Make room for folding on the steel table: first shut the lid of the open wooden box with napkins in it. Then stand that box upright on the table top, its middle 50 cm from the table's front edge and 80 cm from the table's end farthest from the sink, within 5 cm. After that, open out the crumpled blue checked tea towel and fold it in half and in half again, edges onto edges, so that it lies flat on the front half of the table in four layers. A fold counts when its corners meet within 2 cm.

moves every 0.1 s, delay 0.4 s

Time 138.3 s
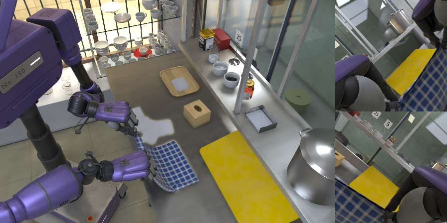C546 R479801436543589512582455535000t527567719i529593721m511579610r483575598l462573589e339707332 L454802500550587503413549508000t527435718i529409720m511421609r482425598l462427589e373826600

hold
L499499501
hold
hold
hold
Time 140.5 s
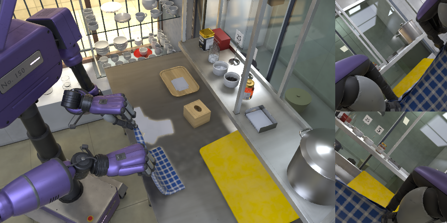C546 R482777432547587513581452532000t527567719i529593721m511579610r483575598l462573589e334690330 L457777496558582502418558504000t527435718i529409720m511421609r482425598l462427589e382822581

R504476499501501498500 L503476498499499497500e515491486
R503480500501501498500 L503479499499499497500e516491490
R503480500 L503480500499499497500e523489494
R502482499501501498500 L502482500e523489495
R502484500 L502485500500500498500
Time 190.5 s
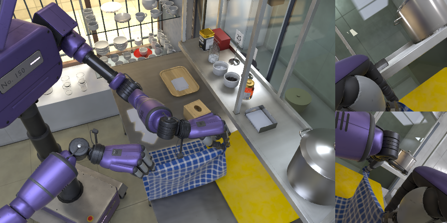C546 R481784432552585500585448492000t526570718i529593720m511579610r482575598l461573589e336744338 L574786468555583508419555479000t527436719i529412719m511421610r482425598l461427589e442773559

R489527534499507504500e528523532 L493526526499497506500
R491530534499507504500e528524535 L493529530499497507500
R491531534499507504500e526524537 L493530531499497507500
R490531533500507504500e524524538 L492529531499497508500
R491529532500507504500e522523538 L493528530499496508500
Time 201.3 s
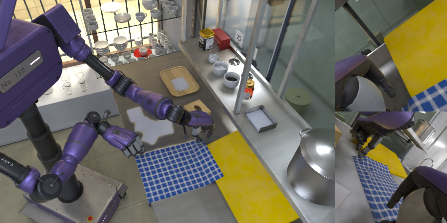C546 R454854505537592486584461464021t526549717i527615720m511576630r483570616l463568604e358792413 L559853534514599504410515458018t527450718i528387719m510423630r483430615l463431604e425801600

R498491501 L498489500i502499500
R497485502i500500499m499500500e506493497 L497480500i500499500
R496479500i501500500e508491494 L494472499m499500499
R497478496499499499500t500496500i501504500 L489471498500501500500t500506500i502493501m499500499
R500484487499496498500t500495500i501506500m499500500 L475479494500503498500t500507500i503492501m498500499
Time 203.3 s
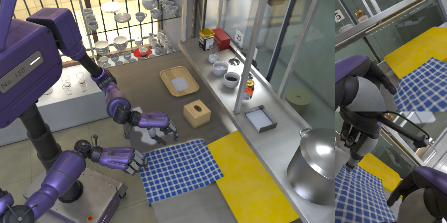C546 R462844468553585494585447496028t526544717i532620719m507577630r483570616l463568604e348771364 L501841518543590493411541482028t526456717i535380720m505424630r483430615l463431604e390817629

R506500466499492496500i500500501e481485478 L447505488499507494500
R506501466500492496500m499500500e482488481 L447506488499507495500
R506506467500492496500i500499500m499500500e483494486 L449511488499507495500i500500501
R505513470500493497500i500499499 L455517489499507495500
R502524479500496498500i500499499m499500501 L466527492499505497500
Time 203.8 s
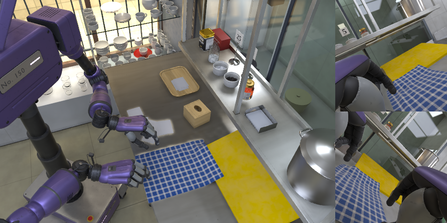C546 R466844449559581502580441512028t526544717i533620719m506576630r483570616l463568604e334759344 L471842510555582484417555493028t526456717i536380719m504424630r483430615l463431604e371819640

R499531487500498498500e494520509 L478534495500504499500i500501500m499500501
R497529495i501500500m498500500 L489530497500502500500
R498520498 L495522499
R498510501 L497512500
R499502501 L498503501
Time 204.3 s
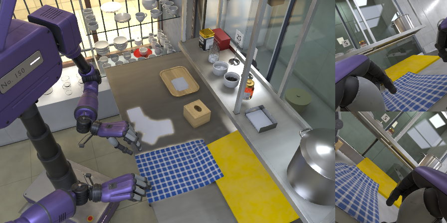C546 R469851434562578509575438523027t526544717i534620719m505576630r483570616l463568604e325759340 L448850504562576478423563501029t526456717i536379720m504424629r483430615l463431604e360820643

hold
Rm499501500 Li500501499
Lm499499500
Ri500500501
Ri501500500m498500501
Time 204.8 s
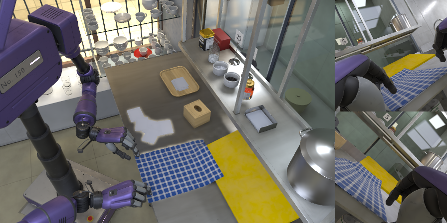C546 R469859433563577509574436523027t526544717i535620719m504575630r483570616l463568604e323764341 L447858503562575477423564501029t526456717i537379720m504424630r483430616l463431604e359820643

hold
R499499501i499499499
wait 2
Ri499500500
Rr499500499
hold
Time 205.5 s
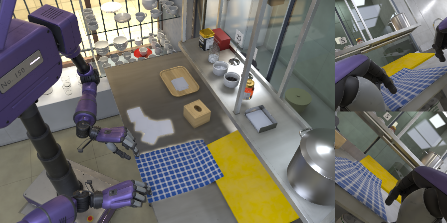C546 R469859433563577509574437522028t526544717i537620719m502576630r483570616l463568604e323764342 L447858503561576477422563502028t526456717i537380719m503424630r483430616l463431604e359820644

hold
hold
hold
hold
hold
Rr499500500
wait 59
R503506502 L503507502e512501496
R506514503 L506515504
R506518503 L507518504
R504514502e511510513 L505515502
R500511502 L501512501
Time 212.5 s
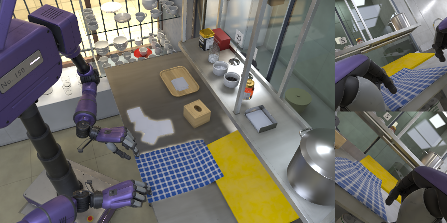C546 R469859433563577509574437522028t526544717i537621719m502575630r481570616l462568604e324764342 L447858503561576477422563502028t526456717i537380719m503424630r483430616l463431604e360820644

R498510500 L499510501
R498506501 L499506501
Ri496498500m502501500 L498502500
R497502500i494497500m503501500 L494500498
R496501499499500501500i492496500m503501501 L491499497i498500500m501500500
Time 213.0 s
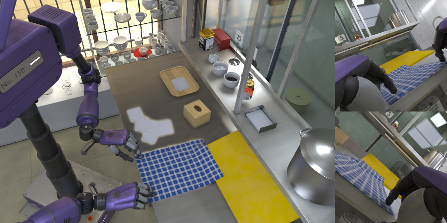C546 R472867434563577509574437523028t526544717i537621719m502575630r481570616l462568604e326769346 L450867504561576477422563502028t526456717i537380719m503424630r483430616l463431604e361820644

R494501498i493494499m503501501r500500499 L489499497i497500500m503500500
R494500498i493492499 L489499497i496500500
R494500498i494490498m502502502r501500500 L490500497i496500500m503500501
R495500499i494489498 L491500497i497501500m502500501
R496500499i495488498m501502502 L494500498i497501500m502499501
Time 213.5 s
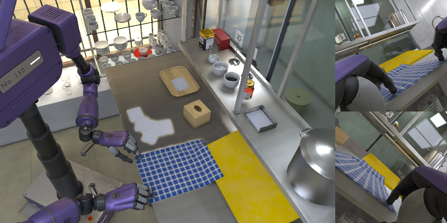C546 R471868434563577508574437523030t526544717i531626720m505575628r481570616l462568604e325769346 L447868503561576477422563502029t526456717i537380719m504424629r483430616l463431604e359820643

R498499500i496487498 L497499499m502499500
R499495501i497486498m500502502 L499495500i498501500
R499491501i497486498m500502503 L500491501e510500497
R499488501i498488498m501502503 L500488501
R500487501i500497499m501502503e509494500 L499488500i499501500
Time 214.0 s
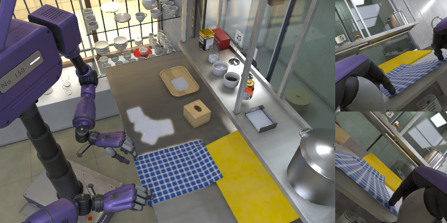C546 R469868433563577508574437523029t526544717i525625720m509574627r482570616l463568604e323769345 L443868502561576477422563501029t526456717i531379720m508424630r483430616l463431604e357821641

R502488502i500502500e511495502 L500489498
R503491502i501504500m500502502e510497503 L501491497i498501500m501500501
R503494502m499502502
Ri501501500 Li498500500
Li498500500
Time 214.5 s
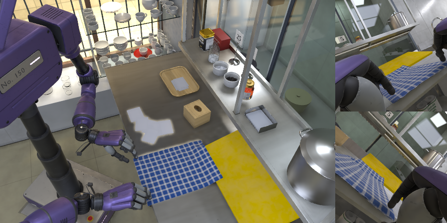C546 R469864433563577508574437523025t526544717i526616719m511574627r482570616l463568604e323767343 L443864502561576477422563502029t526456717i530379720m509424630r483430616l463431604e358821642

L498499500
L499499500
hold
L503501501
Rm499500500 L509505501
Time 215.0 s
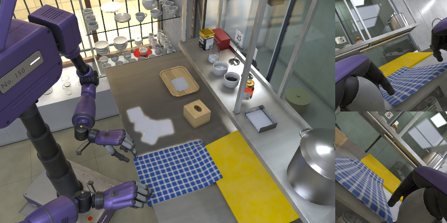C546 R470862433563577508574437523028t526544717i528620719m510576630r482570616l463568604e325765343 L444862501561576477422563502029t526456717i528379720m510424630r483430616l463431604e358821641

L512508501
Ri500499500 L510510501
L505510501i500501500
Rm499500500 L501509501
Ri501500500 L499507500
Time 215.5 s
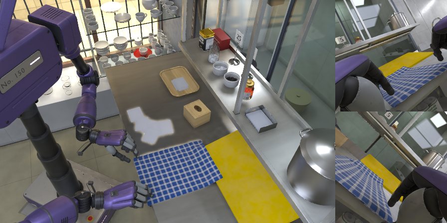C546 R470862433563577508574437523028t526544717i528621719m510576630r482570616l463568604e325765343 L447863501561576477422563502029t526456717i527379720m510424630r483430616l463431604e359821641

Rm498500500 Lm499500500
L496500500
Ri501500500 L492499498
Ri501500500m499500500 L489500497m501500500e503502492
Ri501500500 L488500497i498501499
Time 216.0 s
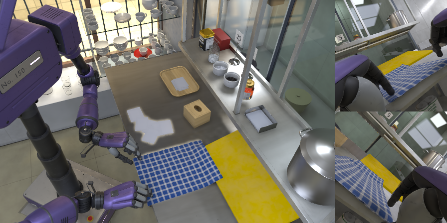C546 R470862433563577508574437523028t526544717i529620719m509576630r482570616l463568604e324765343 L449868501561576477422563502029t526456717i527379720m510424630r483430616l463431604e360821641

Rm499500500 L491500498
hold
Rm499500500 L498497500
Ri501500500 L499493500
R499499500m499500500 L499489500
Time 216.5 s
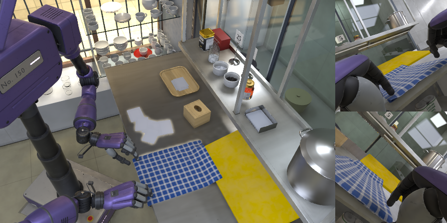C546 R470862433563577508574437523028t526544717i532620719m507576630r482570616l463568604e324765343 L444868499561576477422563501029t526456717i526380719m511424630r483430616l463431604e358822639

R499499498 L499488500
R501499496m499500500 L500488499
R502499493 L501490498
R502499493 L501493497
Rm499500501 Li501500500m499500500
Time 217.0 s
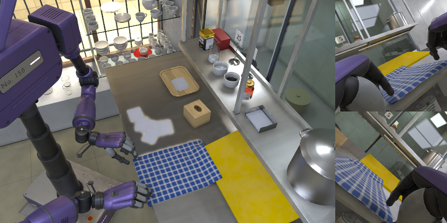C546 R470862433563577508574437523028t526544717i533620719m506576630r482570616l463568604e324765343 L444864499561576477422563502028t526456717i526380719m511424630r483430616l463431604e358822639

R499498500
Ri500501500
Rm499500500
R500502501 L501502501
R503506502i501500500m498500500 L504507502
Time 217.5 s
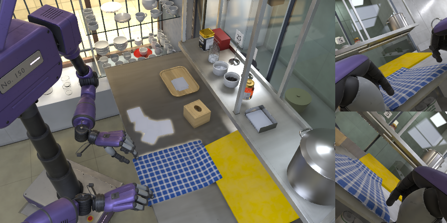C546 R471862430563577509574437523027t526544717i533620719m505576630r482570616l463568604e324765342 L445862498561576477422563502028t526456717i527380719m511424630r483430616l463431604e358822639

R506508504 L508509503
R509507505e515507513 L510508503e515499497
R510504505e516505513 L510506504m499500500
R510501504e515505512 L510503505
R509500505m499501500e514504511 L510500505
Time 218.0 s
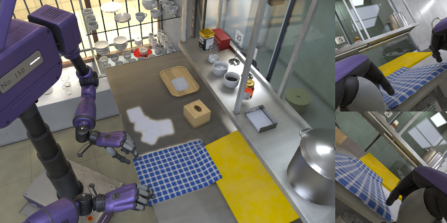C546 R473865431563577509574437523028t526544717i535621720m504576630r482570616l463568604e325767344 L447864499561576477422563502028t526456717i527380719m510424630r483430616l463431604e359822639

R509499505e514504511 L509499504i500500501
R506498503t500502500i498501500e512503510 L506499503i501499500
Ri497501500m501500501 L501499501t500496499i501503499m499500498r500500498l500500498
R497496500t500504500i495494500m502500501 L497497499t500497500i500503500m499500500r500499500l501500500
R496496500t500499500i495493500m503500501 L496497498t500501500r500500501
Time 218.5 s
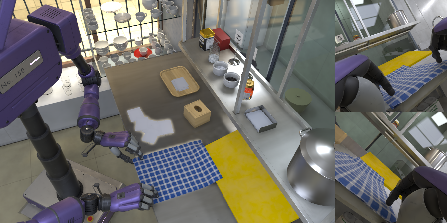C546 R478866433563577509574437523028t526544717i536621720m503576630r482570616l463568604e329768347 L452866501561576477422563502028t526456717i528380719m510424630r483430616l463431604e363821640

R497497500i496492499m503501501 L497497498t500502501i500502501r500500501l500500501
R497497500t500501500i497501499m503502501r500500499 L498498499t500497500i501502499m499499499r500500499l500500499
R496497499t500506499i497499498m502502499r500501497l500501498 L497498499t500498500i500503499m499499501r499500500l500501500
R496496499t500507500i497494500m501501501r500500499l501500500 L496497499t500495500i499504500m500499501r499500500l501500500
R497497499t500510500m501500501 L497497498t500489500i499508500r500500501
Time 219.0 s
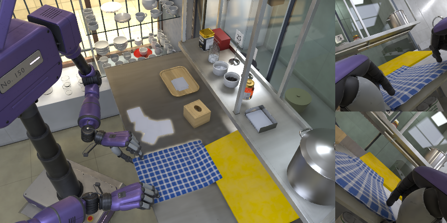C546 R479865433563577508574437523025t526545717i531618720m507575629r482570616l463568604e330767348 L453865500561576477422563502027t526456717i529381720m509425629r483430616l463431604e363820640

R497497500t500508501i499492501r500500501l501500501 L498497498i499509500m501500501
R497497500t500509500i500489500 L498498499t499490500i499511500
R497496500t500501500i499496499m501500500 L497498499t500499499i499502499m501500500r500500499
R497496500t500501500i499497500 L496498499t500495498i499505498m501500495r500499496l500499497
R497497500t500503500i499495500m501500500 L497497499t501494498i500505498m501501494r500500495l501500495
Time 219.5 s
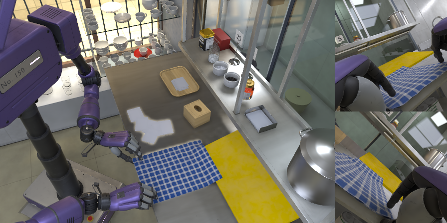C546 R477864432563577508574437523013t526555718i528613720m510576630r482570615l463568604e328767346 L452864499561576477422563502012t527445718i529389720m509424630r483430616l463432604e363821639

R497497500i500491500 L497497499t500493499i499506499m501501494r500500495l501499496
R497497500t500504500i500494500 L497497499t499503502i498497502m500500504r500500503l500501503
R497497500t500504500i501494500 L497498499t499502502i499498502
R496497499t500504500i501495500 L497498499t500500501i500500501l500501504
Rt500504500i501494500 L498498499t500495500i500504500
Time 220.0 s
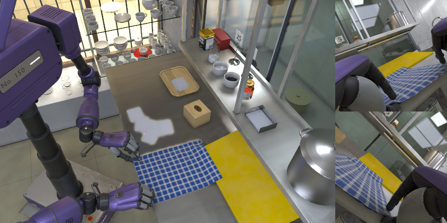C546 R476863432563577508574437523004t526560718i528604720m511576630r482570616l463568604e328766346 L451863499561576477422563502000t527438716i529398718m511424625r483430612l463431601e362821639

R498498500t499504500i500494500 Lt500495500i500505500
Rt499504500i500495500 Lt500496500
Rt500505500i501493499 Lt500496500i501505500
Rt500506499 Lt500496500i501505500
Rt500508499i500496499 Lt500496500i501505500
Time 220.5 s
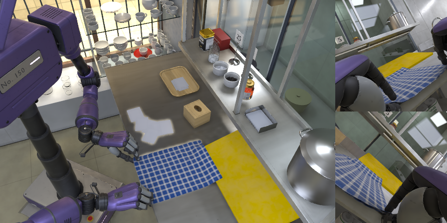C546 R475863431563577508574437523000t527566718i529595720m511576630r482570616l463568604e326766344 L450862498561576477422563502000t526435718i528399720m511424630r483430615l463432604e362821638

Rt500507498i501492498m500500499r500500499 Lt500496500i500505500
Rt501511496i502488496m500500495r500501495l500501496 Lt500495500i501506500
Rt502515495i503483495m500499494r500500495l501501495 Lt500494500i501507499
Rm500499494r500500495 Lt500495499i501504499
Rt501515496m500500494r500501495l501501496 Lt500492497i501509497m500500499r500500499l501500499
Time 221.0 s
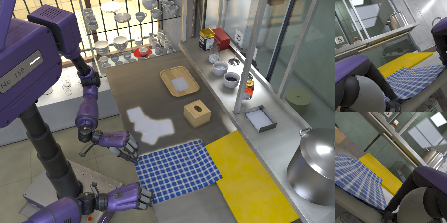C546 R475862431563577508574437523000t526567719i528594721m511576630r482570616l463568604e326766344 L450862498561576477422563502000t526432718i529404720m511424630r483430615l463432604e362821638

Rm500500494r500501495l501501496 Lt501487496i502514496m500500494r500500495l501499496
Rm500500495r500501495l501501496 Lt501484495i503518495l501499495
Rm500500495r500501495l500501496 Lm500500494r500500495l501499495
Rm500500495r500501495l500501496 Li502516495m501500494r500500495l501499496
R500495501m500500495r500501495l500501496 L499495501r500499495l501499496
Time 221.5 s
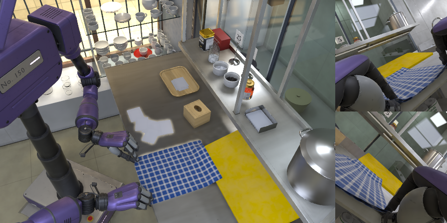C546 R475862431563577508574437523000t526567719i529593721m511576621r483571608l463570597e326766344 L450862498561576477422563502000t526431719i529405721m511424630r483430615l463432604e362821638

R501487502m500501496r499501496l500501496e509494501 L500487501m500500495r500499495l501499496
R501478502m500502497r499502497l500501497e511488498 L501478501m500500495r499499495l500499496
R502473502m500502498e511484496 L502473501m500500495r499499495l500499496
R502470502500499502500m500502498r500503498e511480494 L502471501501500501500m500500495r499499495l500499496
R502469501499498503500e512475493 L501470501502500502500m500499495r500498496l500499497
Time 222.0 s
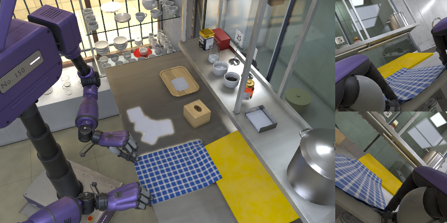C546 R475860432563577509574437523000t526567719i529593721m511576612r483572600l462572590e327764344 L450860498561576477422563502000t526433719i529407721m511424619r483429606l463430595e362821638

R501467500499497504500e514469492 L501468500504500503500l500499497
R500465500499496505500e515463491 L500466498505500503500m500498497r500497498l500499498e515503482
R499464500499495506500e517456491 L499464497506500504500e517504476
R499463500498494507500 L498464497507500506500r499497499e516505470
R499463499498494508500 L498463497507500506500e517506465
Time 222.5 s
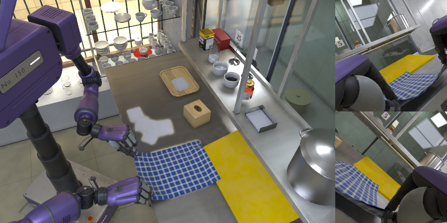C546 R476845432560579509576439524000t526567719i529593721m511579610r483575598l461573589e330752338 L451845498558579479420560504000t526433719i529407721m511423611r483428599l462428590e364821637

R499463498498494509500e517448496 L498464496507500506500e518505460
R498463498498494509500e513453498 L499464496507500506500e520504456
R498463499498494509500e514454501 L498464496507500506500e521503453
R499467500499495508500e514458504 L498469497507500505500e521501455
R499474501499496506500e515464506 L499476498506500504500
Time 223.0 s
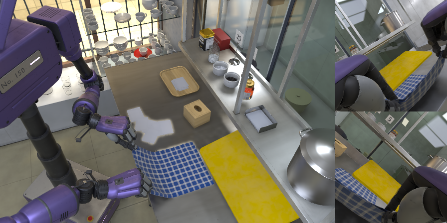C546 R475827432550586512580450534000t526567719i529593721m511579609r483575598l461573589e335726332 L450826497548587489414549512000t526433719i529407721m511421609r482424598l461427589e370824624

R499483500e514473507 L499485498
R499492500499499502500e512488507 L499493499501500501500
Re510498506 Le506499493
hold
hold
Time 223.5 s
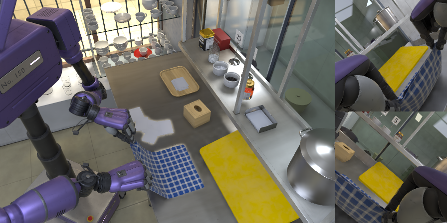C546 R474812431539591513582459541000t526567719i529593721m511579609r483575598l461573589e338705331 L450812496540592498410540517000t526433719i529407721m511421609r482424598l461427589e377824606

hold
hold
hold
hold
hold
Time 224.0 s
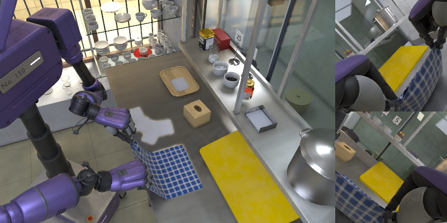C546 R474812431538592513582460541000t526567719i529593721m511579609r483575598l461573589e338704332 L450812496540592498410539517000t526433719i529407721m511421609r482424598l461427589e377825606

hold
hold
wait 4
R507500503499501500500 L507499503500500502500
R515501506498501501500 L517500505499501506500
R523502510497501502500 L527500508498502509500
